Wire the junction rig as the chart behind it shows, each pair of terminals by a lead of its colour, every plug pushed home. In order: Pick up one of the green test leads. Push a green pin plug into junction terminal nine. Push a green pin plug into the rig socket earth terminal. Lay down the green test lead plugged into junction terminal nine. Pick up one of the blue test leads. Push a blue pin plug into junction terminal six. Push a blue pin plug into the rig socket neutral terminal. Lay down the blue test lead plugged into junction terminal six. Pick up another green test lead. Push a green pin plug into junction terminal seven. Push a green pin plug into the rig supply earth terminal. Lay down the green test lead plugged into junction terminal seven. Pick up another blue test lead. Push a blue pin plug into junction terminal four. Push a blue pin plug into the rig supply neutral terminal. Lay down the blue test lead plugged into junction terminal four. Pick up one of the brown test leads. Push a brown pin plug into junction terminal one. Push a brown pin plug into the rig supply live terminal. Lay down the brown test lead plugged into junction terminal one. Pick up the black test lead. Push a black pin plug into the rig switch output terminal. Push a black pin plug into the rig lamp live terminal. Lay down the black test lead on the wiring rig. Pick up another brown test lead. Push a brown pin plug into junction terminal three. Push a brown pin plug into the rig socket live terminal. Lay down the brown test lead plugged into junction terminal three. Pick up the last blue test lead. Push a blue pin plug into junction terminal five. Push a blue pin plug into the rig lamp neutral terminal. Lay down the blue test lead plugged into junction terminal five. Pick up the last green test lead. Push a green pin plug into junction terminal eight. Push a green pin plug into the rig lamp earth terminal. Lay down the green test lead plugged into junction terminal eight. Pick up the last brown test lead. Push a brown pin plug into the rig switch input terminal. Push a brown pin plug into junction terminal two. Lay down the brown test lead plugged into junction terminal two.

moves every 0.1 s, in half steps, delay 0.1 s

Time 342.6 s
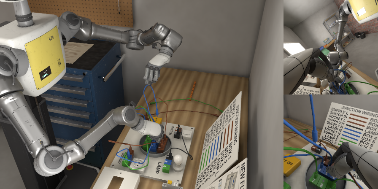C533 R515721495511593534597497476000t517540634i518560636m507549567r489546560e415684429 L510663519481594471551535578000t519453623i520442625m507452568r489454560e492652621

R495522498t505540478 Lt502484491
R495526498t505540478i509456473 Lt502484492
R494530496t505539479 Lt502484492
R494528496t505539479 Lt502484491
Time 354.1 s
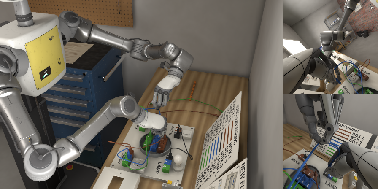C533 R518694473513594530596495474000t517539634i518560635m507548568r489547560e417666411 L519673485480594471551535578000t519453623i520442625m507452568r489454560e499653589

R518502481500538500500t504536482 L539522490t502484491
R516502482500538500500t504535482 L539522490t502484492
R516502482500538500500t504535482 L539522490t502484492
R515504485499538498500t504535482 L538524492t502484492
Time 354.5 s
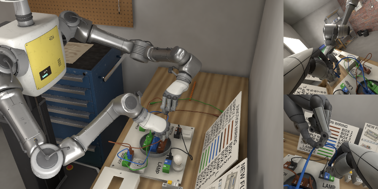C533 R522695469521594526586495449000t517540633i517561635m507548568r489547560e419671417 L528678483480594471551535578000t519453623i520442625m507452568r489454560e500651582

R514508487499538498500t504535482e521516534 L536528493t502484491
R512512488500540500500t504535482e522514536 L536532493t502484491
R512516488500540500500t504535482e523514538 L534536494t502484491
R509522492502538499500t504535482 L529538496t502484492
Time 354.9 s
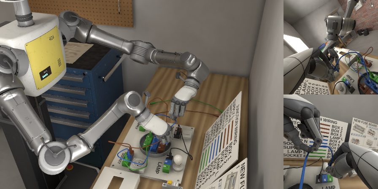C533 R526697465528594520568495427000t517540633i517561635m507548568r489547560e423674424 L536685481480594471551535578000t519453623i520442625m507452568r489454560e500649574

R507528495502538499500t503532485i507467482 L518540497t502484492
R503536497500538500500t503533484i507466481 L510542498t502484491
R500546500500538500500t503530486i506469484 L502546499t502484491
R499550503500536500500t503534483i507466481 L498548501t502484491
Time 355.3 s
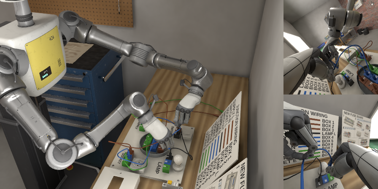C533 R527705464532594513546497411000t517540633i518561635m507548568r489547560e426679434 L540694481480594471551535578000t519453623i520442625m507452568r489454560e499650568

R499544503500532500500t504535482i507464479 L496544502t502484492
R496534502500526500500t503532485i506467482e511508532 L496534502t502484492
R496522502499518498500t502525489i505474487m500501499r500500499 L496522502t502484491
R498512501t501517494i503481492r500501499 L496510500501500497500t502484491
